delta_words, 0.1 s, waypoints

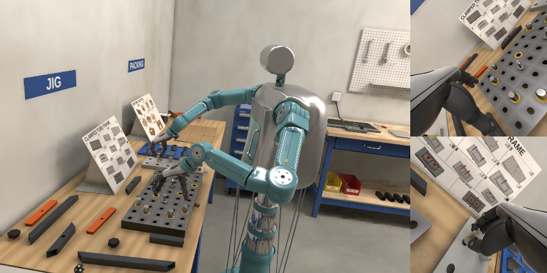R -197 649 1609, 0 100 0, -99 0 12, 16, tips 15 32 124, 24 63 125, 6 63 125. L -71 565 1029, 0 100 0, 96 0 -29, 96, tips 15 12 123, 21 -106 124, 4 -106 125. Base. Camera 733, 3 30 95, 100 -10 0

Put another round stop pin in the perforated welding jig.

R right 11 up 13 near 12 tipaway 1 close 14t501511497i499493498m500494498 L down 1 ccw 1 B500501500
